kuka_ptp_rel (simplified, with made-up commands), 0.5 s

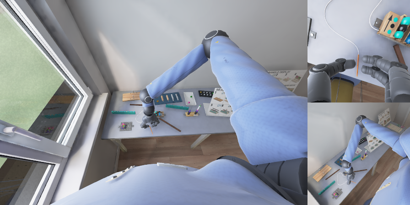R joints 91 14 -127 119 -57 -17 -97, 510 -10 31, 0 -1 -100, 29 -96 0, 14, tips 0 -19 159, 15 17 160, -15 18 160. Torso joints 719. Camera 132 -10 845, 61 -5 -79, -9 -100 0

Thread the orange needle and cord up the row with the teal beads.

PTP_REL {A1 -1.68, A2 0.22, A3 -0.58, A4 -1.25, A5 1.24, A6 -1.26, A7 -1.58}
GRIP(13.8)
